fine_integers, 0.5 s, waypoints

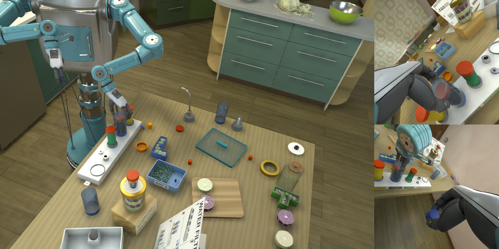R 376 12 280, 0 0 -100, 96 28 0, 22, tips 16 25 124, 21 63 125, 4 62 125. L 473 291 157, 0 0 -100, -43 -90 0, 58, tips 15 -10 124, 21 -83 125, 4 -83 125. Base. Camera 1531 534 1146, -72 6 -69, -1 100 9
37567,1192,27967,-18904,-25083,15,2238,1560,2507,12404,2108,6274,12529,438,6216,12525,47274,29077,15731,-30618,7007,33,5763,1500,-1004,12437,2080,-8257,12546,381,-8276,12526,0,0,0

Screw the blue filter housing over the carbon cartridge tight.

37593,1223,27967,-18912,-25086,-64,815,1692,4019,12000,2078,5254,12214,463,5653,12322,47246,29017,15710,-28153,13895,37,3698,1712,-3900,11979,2056,-6358,12297,427,-7220,12359,43,-36,2
